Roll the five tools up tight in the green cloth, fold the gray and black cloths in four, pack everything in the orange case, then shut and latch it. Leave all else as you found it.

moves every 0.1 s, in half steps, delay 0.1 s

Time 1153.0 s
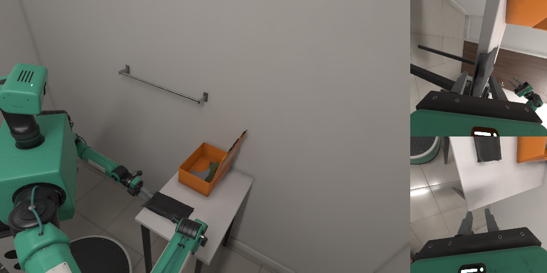C538 R515726378520591537543458580030e464664274 L453765453583534455530406484052e325738519

L501496499500500500495e501506493
L496492502e496504493
L494490503499500499495e493502493
L494492503e493502493
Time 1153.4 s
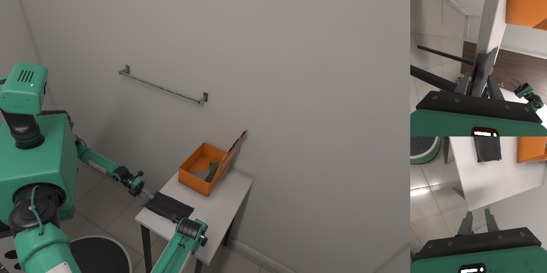C538 R515726378520591537543458580030e464664274 L454764453583535456531406484042e325740517

L496494502500500500495e494502494
L496494502e494502494
L494494503501500499495e493502493
L494494503e493504493
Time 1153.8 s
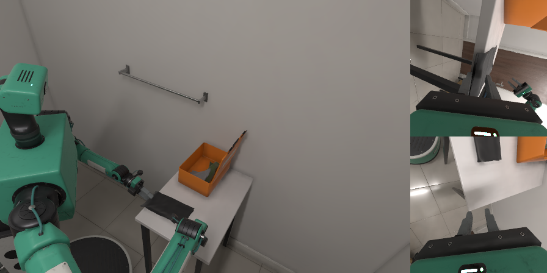C538 R515726378520591537543458580030e464664274 L453763453583534456530406484032e323740516

L496494502500500500495e494504492
Le497504489
L499496501500500500495
L499496499
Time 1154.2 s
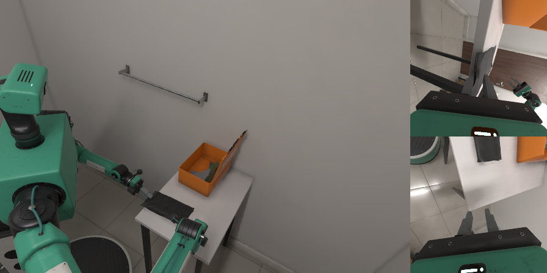C538 R515726378520591537543458580030e464664274 L453762453583534456530406484022e322741513

L499498499500500500495
hold
L497498500500500500497
L497498500
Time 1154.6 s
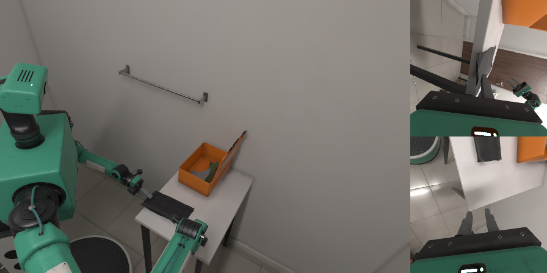C538 R515726378520591537543458580030e464664274 L453762453583534456530406484012e322741513

L499500501
L499500501500500500497
L500500500
hold
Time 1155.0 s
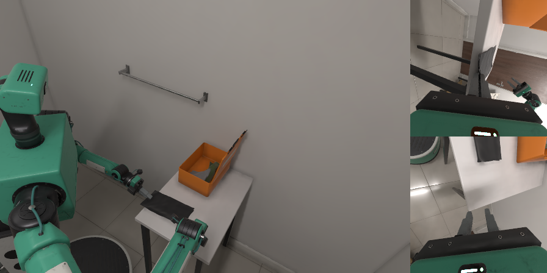C538 R515726378520591537543458580030e464664274 L453762453583535456531406484003e322741513

hold
L497500500499500499497
hold
hold
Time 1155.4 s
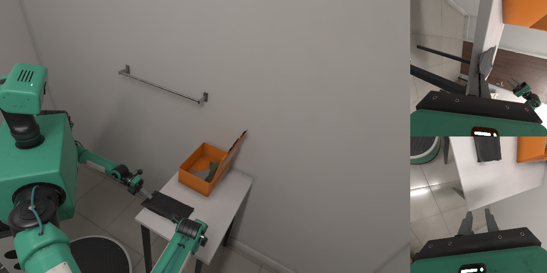C538 R515726378520591537543458580030e464664274 L453762453583534456530406484003e322741513

L499498501500500500505
hold
hold
hold
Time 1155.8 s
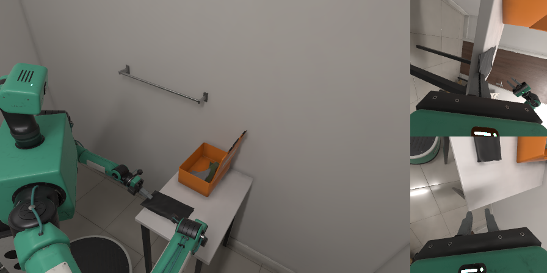C538 R515726378520591537543458580030e464664274 L453762453583534456530406484003e322741513

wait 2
L503482494507500510500
L507466493512500520500
L508460494513500524500
L510460493515500525500e556526482
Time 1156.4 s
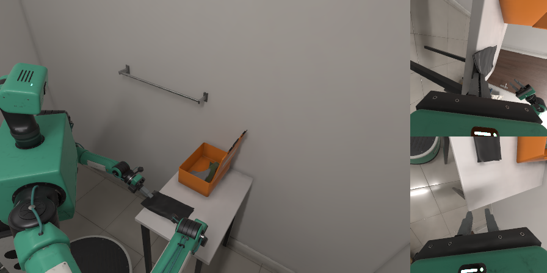C538 R515726378520591537543458580030e464664274 L454758452579544458539410479003e324743510

L514462491515500525500e575526483
L518464490513502527500e590520490
L521466490515502528500
L520468488515500528500
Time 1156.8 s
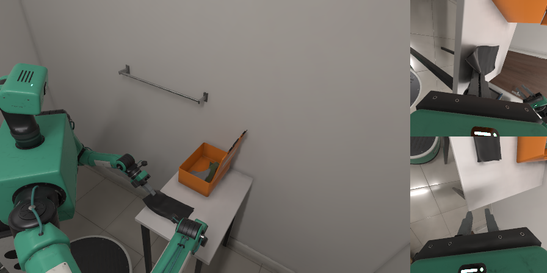C538 R515726378520591537543458580030e464664274 L458750450568563463556422470003e339748507

L518468490516500527500
L521468490516500527500
L525474488515500528500
L529480484515502531500e626474490
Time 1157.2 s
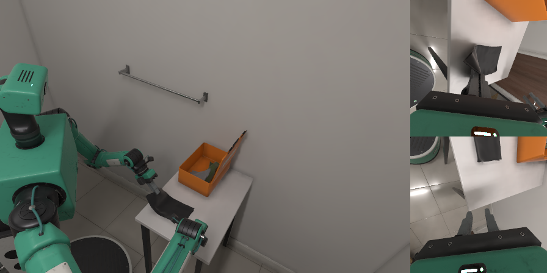C538 R515726378520591537543458580030e464664274 L463743448554579472570439463003e363749505

L532482484516502532500e629458501
L532484484518500531500e625446503
L532484484518500531500e615442499
L531484485516500529500e607438495
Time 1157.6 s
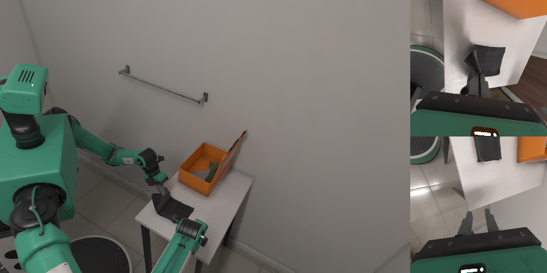C538 R515726378520591537543458580030e464664274 L471740444533593483582463456003e391741504

L531494485516500529500e593438492
L531504485515500528500e579442487
L531510485515500528500e572442483
L532512484515500528500e570442479
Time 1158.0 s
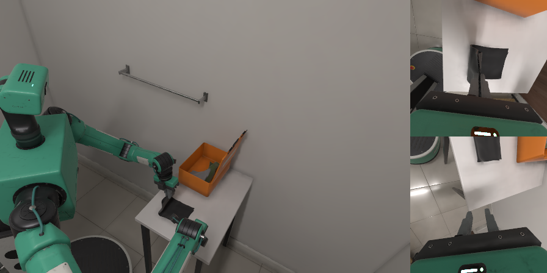C538 R515726378520591537543458580030e464664274 L479739440511599495588488454003e412727502

L534510485513500527500e567440473
L531510485515500525500e560442469
L525514488513500521500e550446471
L520518491510500518500e540454475
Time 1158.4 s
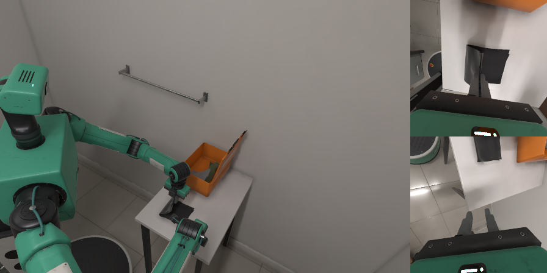C538 R515726378520591537543458580030e464664274 L486742437490599506588512454003e426714496

L515520493509500517500e538456475
L515522493510500518500e536458468
L518522493510500518500e536458460
L520522491509500517500e533460454
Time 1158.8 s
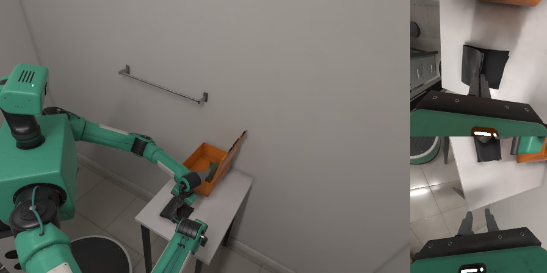C538 R515726378520591537543458580030e464664274 L490747435476596514585528455003e435705490

L517522491506500514500e529462456
L513522493506500511500e525466457
L511522494507500510500e520472453
L511520494507500510500e516476449
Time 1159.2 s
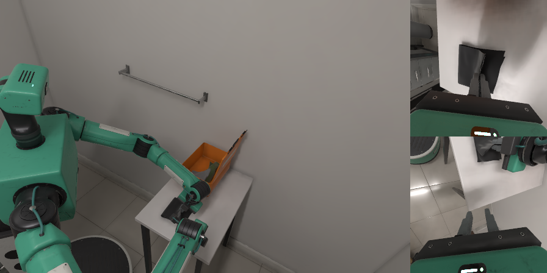C538 R515726378520591537543458580030e464664274 L494753432465592519581540457003e441696481

L507510498503500506500e512482467
Le505492489
hold
hold
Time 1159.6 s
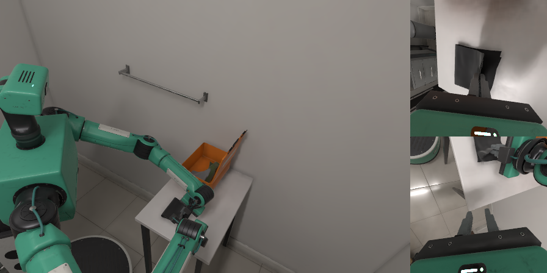C538 R515726378520591537543458580030e464664274 L496755432461590521579544458003e443693476

L497498500
hold
L499498499
hold
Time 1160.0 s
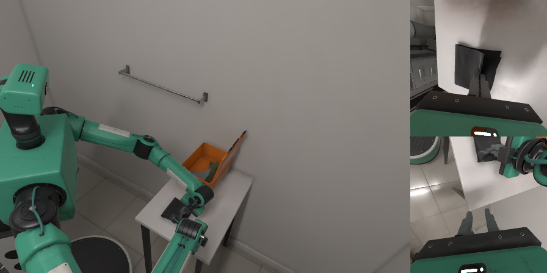C538 R515726378520591538543458580030e464664274 L496755432461590521580544458003e443693476

hold
hold
L501502499
L507508496
L508510494e508488472
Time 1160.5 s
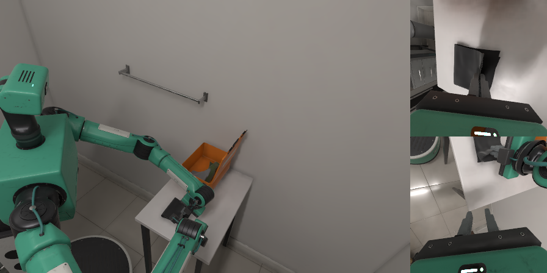C538 R515726378520591537543458580030e464664274 L497756431461590521579544458003e443693475

L507508496e509482476
L504502498e507490481
Le503500489
hold
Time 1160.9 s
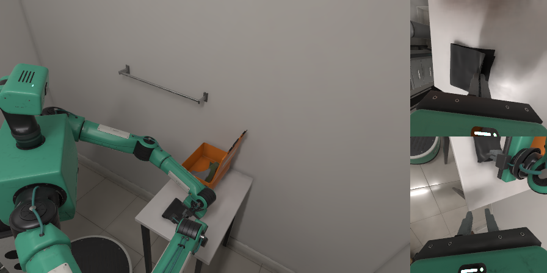C538 R515726378520591537543458580030e464664274 L499758430461590521579544458003e444690471

hold
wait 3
L496498502
hold
hold
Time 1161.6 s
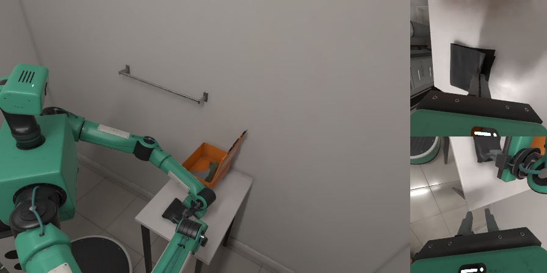C538 R515726378520591538543458580030e464664274 L499758430462590521579544458003e444691471

hold
L496498502499500499510
L496496502497500497507
L499496501497500497500
L499496501497500497503
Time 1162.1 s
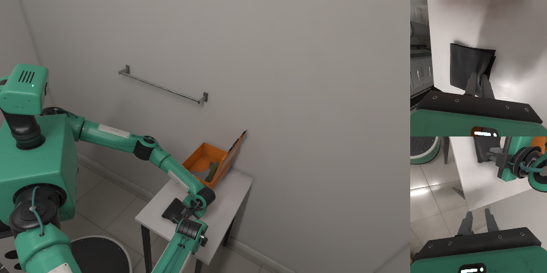C538 R515726378520591538543458580030e464664274 L498757430462590520580543458012e444691473

L497496500498500496500
L497496500497500494500
L504496498494500492500
L510496496493500487500
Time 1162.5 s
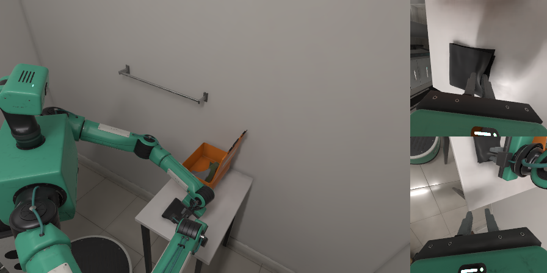C538 R515726378520591538543458580030e464664274 L499757430465592518581539457015e444691475

L511496494491500483500
L511496494491500483500
L510496493491500483500
L510494493493500485500
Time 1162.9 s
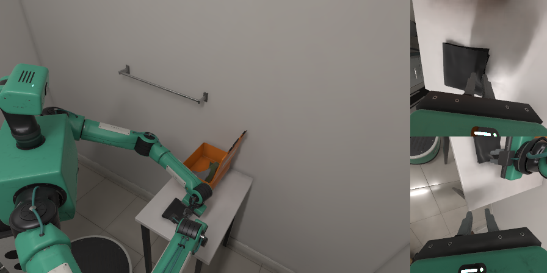C538 R515726378520591538543458580030e464664274 L502757429476596513585527455015e443691480

L506484497493500487500
L500474500493500490500
L496468502493500490500
L492470503494500489496
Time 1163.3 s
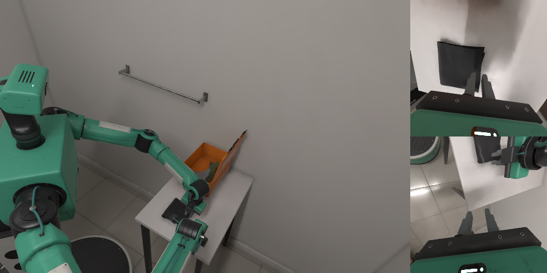C538 R515726378520591538543458580030e464664274 L503754428485599507587516453015e442690486

L472478515494500489500
L451488525494500489496
L441494530494500489497
L443496528493500490500
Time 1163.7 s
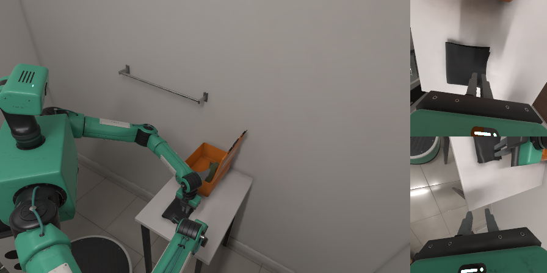C538 R515726378520591538543457580030e464664274 L498749430494600503588506453009e438690498

L457504522494500494497
L469516515
L475522512e485520513
L476520513e485520510
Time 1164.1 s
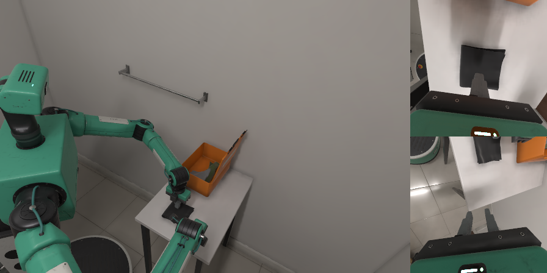C538 R515726378520591537543458580030e464664274 L488750435500600500588500453000e432693509

L483510509
hold
hold
hold
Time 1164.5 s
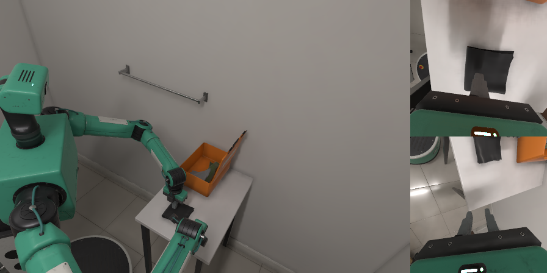C538 R515726378520591537543458580030e464664274 L485753437499600500588500453000e430696511

hold
L499510501
L499522501
L501526501501500499500
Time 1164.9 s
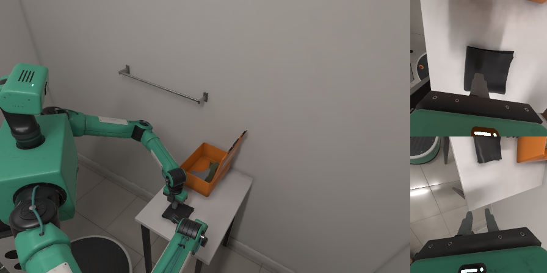C538 R515726378520591537543458580030e464664274 L486754437499600500588500453000e430696511

L501522501
L499514501
L497504500499500499500
hold
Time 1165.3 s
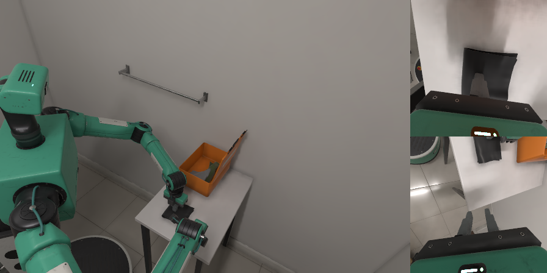C538 R515726378520591537543458580030e464664274 L486759437500600500588501453000e429698510

hold
hold
L499500501
L499502501
L497504500
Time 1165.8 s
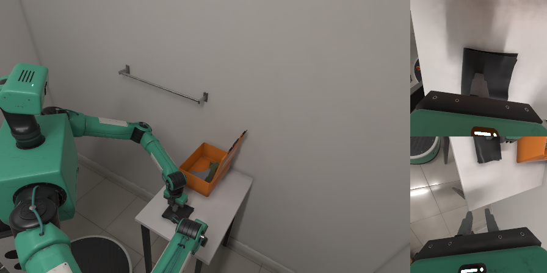C538 R515726378520591537543458580030e464664274 L486760437500600500588500453000e429698510

L497504500
L497504500
L497504500
L499504501
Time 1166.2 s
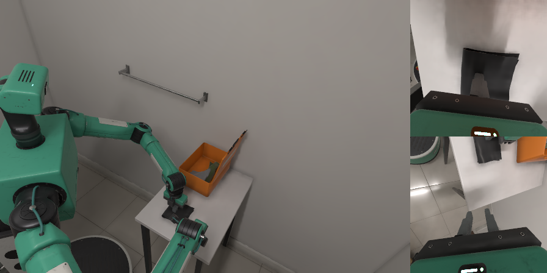C538 R515726378520591537543458580030e464664274 L486761437500600500588500453000e429699510

L499504501
L497498500
hold
hold
hold
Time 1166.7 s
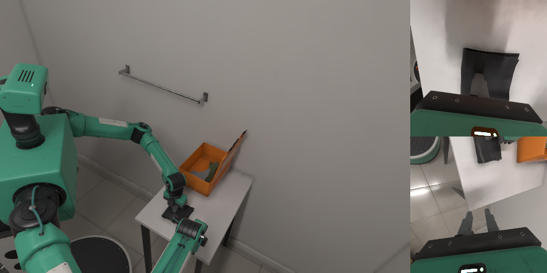C538 R515726378520591537543458580030e464664274 L486761437500600500588500453000e429699510

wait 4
L499500501
hold
L494500503
L485500507
L475502512
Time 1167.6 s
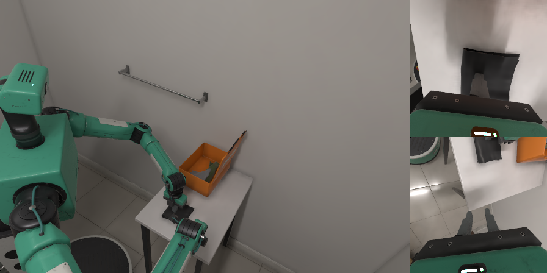C538 R515726378520591538543458580030e464664274 L486761437500600500588500453000e429699510

L472500515
L471500516
L472502515
L472502515
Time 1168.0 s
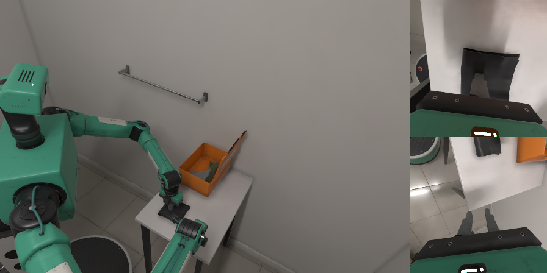C538 R515726378520591538543458580030e464664274 L480761440501600500588499453000e426699514

L472502515
L472502515
L472502515
L471502516
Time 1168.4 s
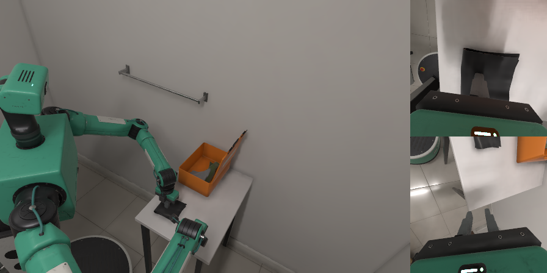C538 R515726378520591538543458580030e464664274 L475761443501600500588499453000e422700518

L472502515
L472502515
L472502515
L472500515
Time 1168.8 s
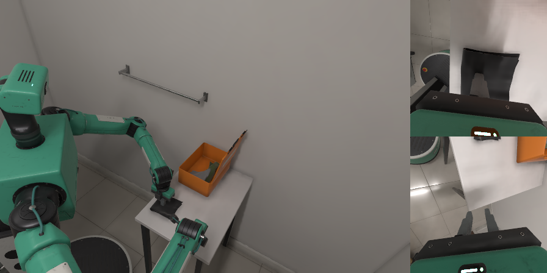C538 R515726378520591538543458580030e464664274 L469761446501600500588499453000e419700523

L472500515
L472502515
L472500515
L472500515
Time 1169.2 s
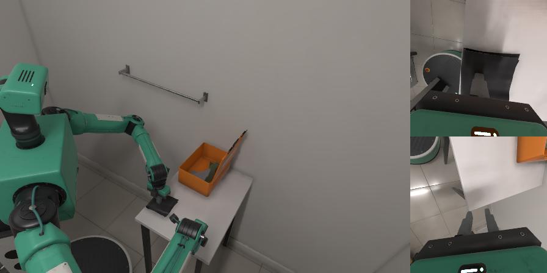C538 R515726378520591538543458580030e464664274 L464761449501600500588499453000e415700527

L472502515
L478502512
L486502506
hold
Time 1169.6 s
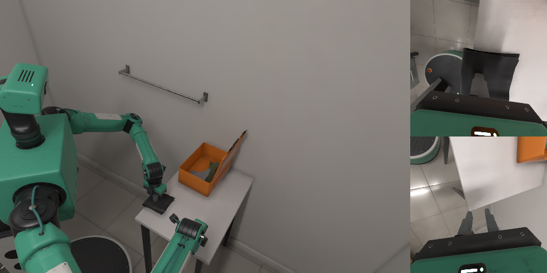C538 R515726378520591538543458580030e464664274 L459761451501600500588499453000e412700530

hold
L496488502499500499506
L494476503496500496508
L494470503496500493500
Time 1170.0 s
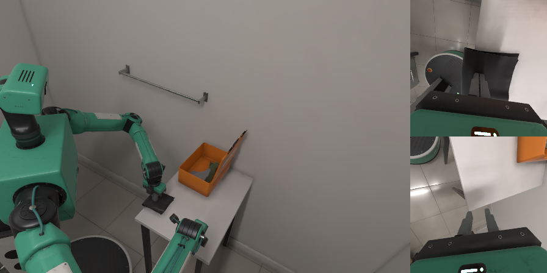C538 R515726378520591537543458580030e464664274 L459760451502600499588498453006e411699531

L493470504494500492506
L487478507491500486500
L479488510488500478506
L476492513487498473500
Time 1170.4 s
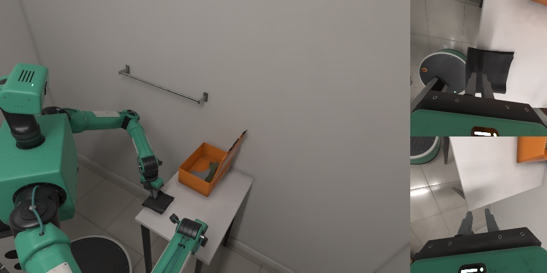C538 R515726378520591538543458580030e464664274 L457754453511599494587487453018e407698536

L476492513484498473506
L476492513484500473500
L476492513485500475506
L478490512487500473500
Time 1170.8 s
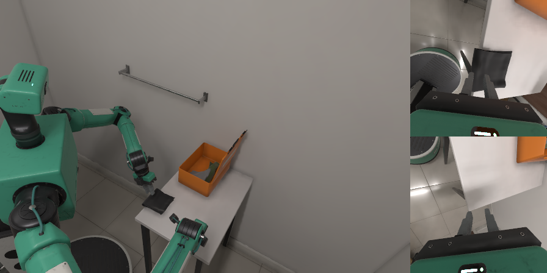C538 R515726378520591538543458580030e464664274 L452753456531594483583465456030e392699545

L478492512487500473503
L482502510485500475500
L487510507485500475503
L490512504485500472500
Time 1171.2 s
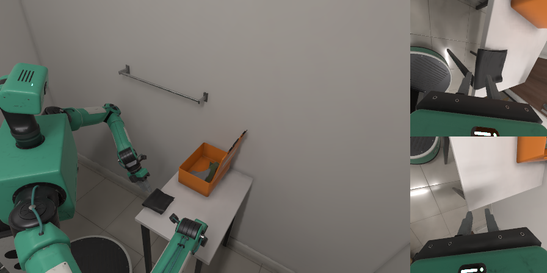C538 R515726378520591538543458580030e464664274 L448753458548584474574445461036e375700551

L490512504487500473503
L490510504488500480500
L493508502490500485500
L496506499490500485500e436542483
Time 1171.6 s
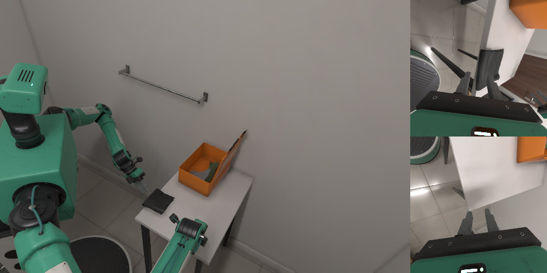C538 R515726378520591537543458580030e464664274 L446755459562571467563430467039e361703552

L494506500491500483503e409570465
L490506504491498483500e401570455
L493506504491498483500e408562451
L496510504491498483500e421552452
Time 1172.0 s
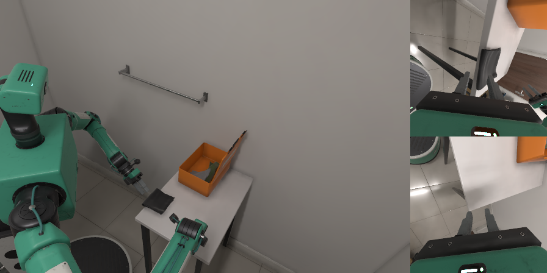C538 R515726378520591537543458580030e464664274 L445757459569561462554421472042e344714546

L506512500493498482500e438546452
L514514494491498480500e455544451
L515516490490500482500e466542454
L514514491491500483500e476536458
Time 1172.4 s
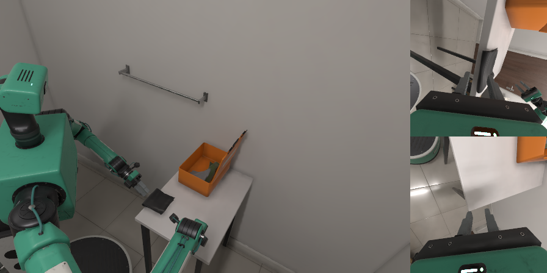C538 R515726378520591537543458580030e464664274 L447760459577549459543413477042e330725536

L515510493e494528469
L517506491
L518504490
L517504488e512522479
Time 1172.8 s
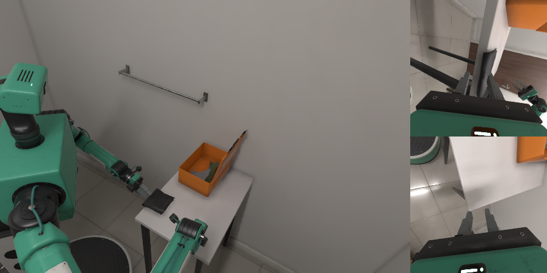C538 R515726378520591537543458580030e464664274 L451763457579543457538410480042e328731529

L517502488e509524473
L514502491499500499495e511520480
L507500496e504512487
L499496501500498500495e497506492
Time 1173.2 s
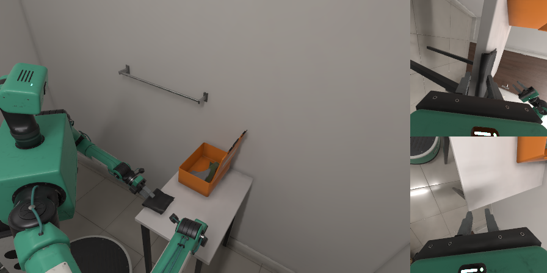C538 R515726378520591537543458580030e464664274 L455764455580543457538410480037e330735524

L494494503e493504493
L496494502501500499495e494504492
L497494500e494504492
L496496502500500500495e494506492
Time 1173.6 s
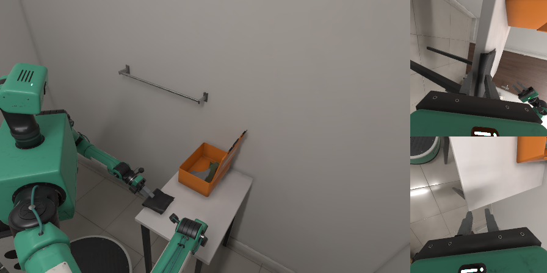C538 R515726378520591537543458580030e464664274 L454763455580543458538410480029e329737522

L496496502e493506490
L496494502500500500495e494506489
L497498500e496506490
L497500500500500500495e496506490
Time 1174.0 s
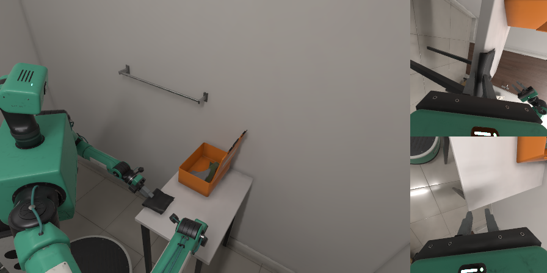C538 R515726378520591537543458580030e464664274 L454762455580543458538410480019e327738520

L496502502e494506489
L496502502500500500496e493504490
Le497502494
L499498501499500499497
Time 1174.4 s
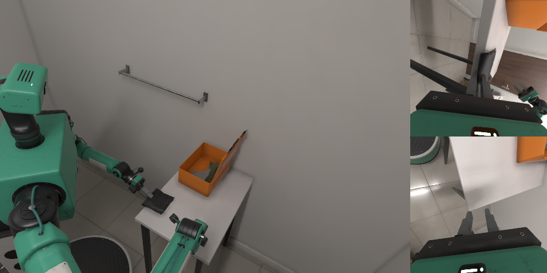C538 R515726378520591537543458580030e464664274 L453763455580543458538410480009e325739518

hold
L497502500500500500497
L497502500501500501500
hold
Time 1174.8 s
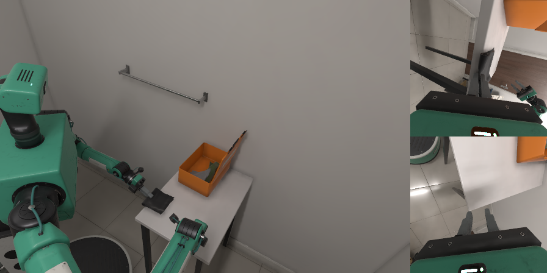C538 R515726378520591537543458580030e464664274 L453762455580542457537409481003e325739518

hold
hold
L496504502501500501505
hold
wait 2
